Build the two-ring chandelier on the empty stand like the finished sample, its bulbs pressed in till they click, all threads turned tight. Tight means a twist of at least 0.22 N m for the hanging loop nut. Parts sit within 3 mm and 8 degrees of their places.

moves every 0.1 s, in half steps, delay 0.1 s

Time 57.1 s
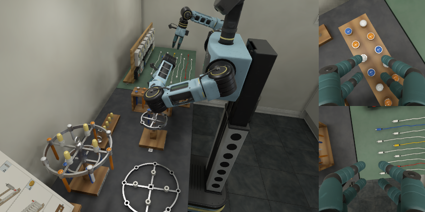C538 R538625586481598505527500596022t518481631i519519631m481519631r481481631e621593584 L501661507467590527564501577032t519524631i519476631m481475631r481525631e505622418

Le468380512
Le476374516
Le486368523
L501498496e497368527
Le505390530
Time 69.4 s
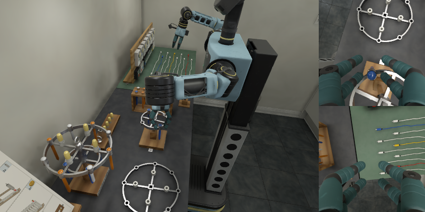C538 R538625586481598505527500596022t518481631i519519631m481519631r481481631e621593584 L510665424505591459400501491033t519525631i519476631m481476631r481524631e506582377

L502462500
L497430509500506500500
L490404526500516500500
L482388546500528500500
L475382565500538500500e495436550
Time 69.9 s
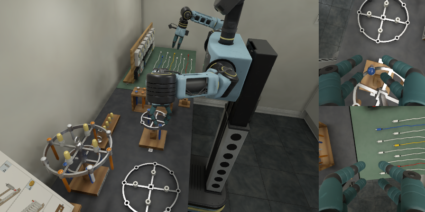C538 R538625586481598505527500596022t518481631i519519631m481519631r481481631e621593584 L510657425504591459400501493033t519525631i519476631m481476631r481524631e507579376

L467394579498546500500
L461416588498550500500
L458444595500552500500
L459470601500552500500
L463486604500554500500
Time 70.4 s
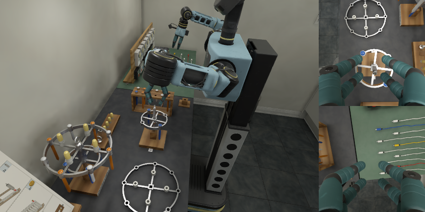C538 R538625586481598505527500596022t518481631i519519631m481519631r481481631e621593584 L503638440492591459402501522033t519525631i519476631m481476631r481524631e505569388

L472496608500554502500
L481506611502554502500
L489516612502554502500
L492526613502554502500
L493538613502554502500
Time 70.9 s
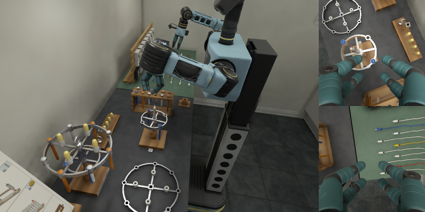C538 R538625586481598505527500596022t518481631i519519631m481519631r481481631e621593584 L497637461478591464416501554033t519525631i519476631m481476631r481524631e501569406

L493544613502554502500
L493550613502554502500
L495552612502554502500
L495556612502554502500
L495556612502554502500
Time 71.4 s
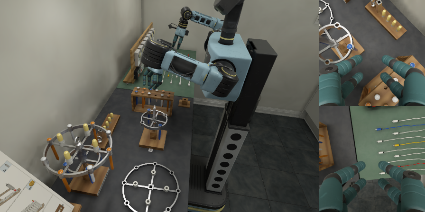C538 R538625586481598505527500596022t518481631i519519631m481519631r481481631e621593584 L494645483467591474440501580033t519525631i519476631m481476631r481524631e502574425

L495556611502554502500
L495554611502554502500
L493552609504554501500
L495548598504550501500
L496540580504542501500
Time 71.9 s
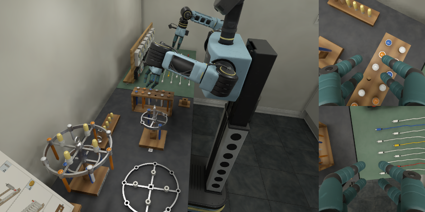C538 R538625586481598505527500596022t518481631i519519631m481519631r481481631e621593584 L493656506461591487472501596033t519525631i519476631m481476631r481524631e506582440

L498528555502528502500
L499516531502516502500
L500506512502508502500
hold
hold
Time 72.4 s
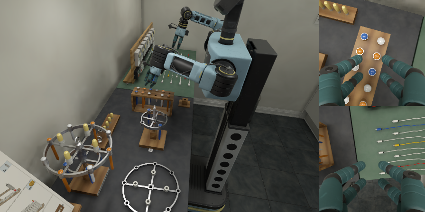C538 R538625586481598505527500596022t518481631i519519631m481519631r481481631e621593584 L492661517459591495490500600033t519525631i519476631m481476631r481524631e509587447

hold
L502516498
L502532498
L502542498
L502542498
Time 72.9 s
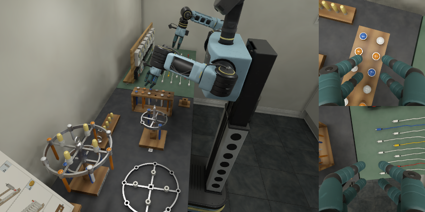C538 R538625586481598505527500596022t518481631i519519631m481519631r481481631e621593584 L492663517458591496491500600033t519525631i519476631m481476631r481524631e509588447

L502540498e501532506
Re498502502 L502534498e503536504
L502524498
hold
hold
